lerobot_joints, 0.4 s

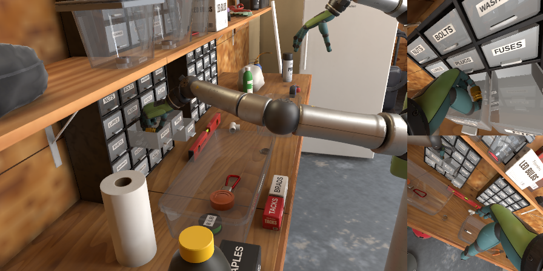R joints 143 23 -97 90 -68 78 -133, 462 0 423, 0 0 -100, 92 38 0, 96, tips 15 -12 123, 21 106 124, 4 106 125, -13 107 122, -28 104 102. L joints 107 44 -108 46 64 -56 66, 771 550 211, 33 6 -94, -60 -76 -26, 18, tips 15 -24 124, 15 -69 125, 6 -45 63, -10 -43 56, -22 -42 50. Camera -110 1143 653, 65 -63 -42, -71 -70 -6
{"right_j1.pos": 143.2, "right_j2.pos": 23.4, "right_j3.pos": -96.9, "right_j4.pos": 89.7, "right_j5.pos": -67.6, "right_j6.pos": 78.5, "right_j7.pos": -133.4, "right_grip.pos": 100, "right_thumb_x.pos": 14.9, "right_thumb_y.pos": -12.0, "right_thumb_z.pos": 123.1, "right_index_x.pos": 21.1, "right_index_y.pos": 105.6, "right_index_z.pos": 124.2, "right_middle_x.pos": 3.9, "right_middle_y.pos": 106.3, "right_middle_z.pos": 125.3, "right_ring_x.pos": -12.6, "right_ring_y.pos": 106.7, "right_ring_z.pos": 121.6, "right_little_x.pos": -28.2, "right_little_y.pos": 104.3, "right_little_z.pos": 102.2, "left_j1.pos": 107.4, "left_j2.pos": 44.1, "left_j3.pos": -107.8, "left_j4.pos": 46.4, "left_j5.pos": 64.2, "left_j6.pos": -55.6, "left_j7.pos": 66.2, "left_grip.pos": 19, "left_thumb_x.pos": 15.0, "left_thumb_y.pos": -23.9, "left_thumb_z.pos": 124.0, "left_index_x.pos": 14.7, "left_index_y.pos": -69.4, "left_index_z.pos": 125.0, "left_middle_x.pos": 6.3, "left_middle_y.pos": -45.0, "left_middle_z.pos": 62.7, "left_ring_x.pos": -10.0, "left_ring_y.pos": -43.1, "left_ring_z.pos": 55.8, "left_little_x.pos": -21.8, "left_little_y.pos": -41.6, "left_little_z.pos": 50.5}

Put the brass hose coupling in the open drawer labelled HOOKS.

{"right_j1.pos": 143.2, "right_j2.pos": 23.5, "right_j3.pos": -96.9, "right_j4.pos": 89.8, "right_j5.pos": -67.6, "right_j6.pos": 78.5, "right_j7.pos": -133.4, "right_grip.pos": 100, "right_thumb_x.pos": 14.9, "right_thumb_y.pos": -12.0, "right_thumb_z.pos": 123.1, "right_index_x.pos": 21.1, "right_index_y.pos": 105.6, "right_index_z.pos": 124.3, "right_middle_x.pos": 3.9, "right_middle_y.pos": 106.3, "right_middle_z.pos": 125.3, "right_ring_x.pos": -12.6, "right_ring_y.pos": 106.7, "right_ring_z.pos": 121.6, "right_little_x.pos": -28.2, "right_little_y.pos": 104.3, "right_little_z.pos": 102.2, "left_j1.pos": 105.9, "left_j2.pos": 43.4, "left_j3.pos": -108.2, "left_j4.pos": 44.8, "left_j5.pos": 64.9, "left_j6.pos": -54.1, "left_j7.pos": 66.2, "left_grip.pos": 4, "left_thumb_x.pos": 14.8, "left_thumb_y.pos": -27.9, "left_thumb_z.pos": 123.0, "left_index_x.pos": 14.9, "left_index_y.pos": -65.4, "left_index_z.pos": 124.0, "left_middle_x.pos": 6.3, "left_middle_y.pos": -45.0, "left_middle_z.pos": 62.6, "left_ring_x.pos": -10.1, "left_ring_y.pos": -43.4, "left_ring_z.pos": 55.7, "left_little_x.pos": -21.1, "left_little_y.pos": -40.9, "left_little_z.pos": 51.2}
